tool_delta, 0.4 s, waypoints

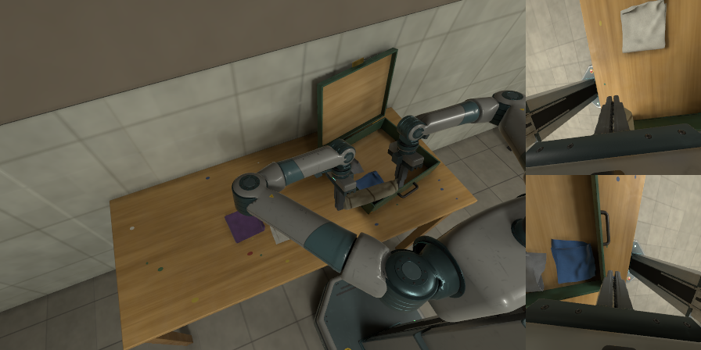R 510 981 576, 11 95 -29, 33 -31 -89, 4. L 257 981 479, 11 95 -29, -34 31 89, 4. Base. Camera 1168, -3 84 54, 100 4 0

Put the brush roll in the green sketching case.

R499501500500500500501 L500500500500500500502 B501492500
